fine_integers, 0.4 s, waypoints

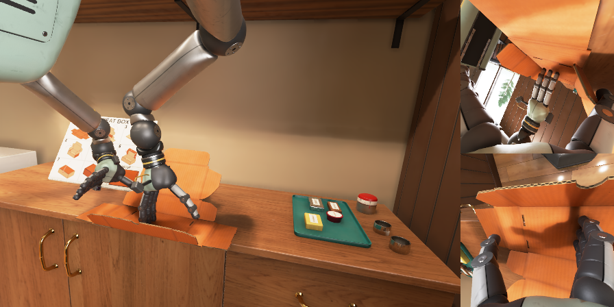R 451 -89 41, -1 -30 -95, 6 95 -30, 126, tips 0 -74 145, 23 73 146, 0 74 146, -23 73 147. L 491 100 59, -58 -65 -48, 81 -49 -32, 126, tips 0 102 125, 23 -103 128, 0 -103 128, -23 -103 128. Base. Camera -112 -347 354, 96 17 -21, 19 -98 6
45083,-8934,4127,1019,31017,-4832,12610,0,-7441,14462,2303,7341,14613,0,7419,14649,-2303,7304,14709,49122,10004,5897,20668,14378,-14422,12610,0,10183,12487,2303,-10286,12826,0,-10287,12825,-2303,-10252,12839,0,0,0

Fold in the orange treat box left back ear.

45059,-9013,3642,1077,31001,-5363,12610,0,-7543,14451,2303,7290,14634,0,7222,14637,-2303,7416,14584,49798,11660,4249,20731,14331,-14321,12610,0,10244,12497,2303,-10283,12831,0,-10282,12831,-2303,-10255,12839,-5,2,4
